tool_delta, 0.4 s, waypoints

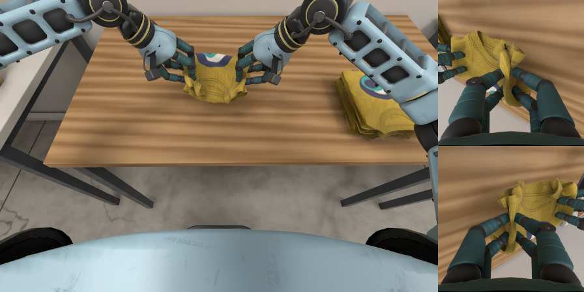R 66 348 394, -47 84 26, -87 -50 4, 2, tips 18 -8 131, 19 10 132, -19 10 133, -19 -8 132. L -81 348 400, 50 84 21, -87 50 4, 3, tips 19 8 131, 19 -11 132, -19 -12 133, -19 7 132. Base. Head 0 62. Camera 492, 0 88 47, 100 0 0

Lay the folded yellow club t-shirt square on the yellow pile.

R440548430500487500498t500528482i500459469m500460469r500538470 L439452430500487500497t500473483i500542468m500543468r500460469 B500500500
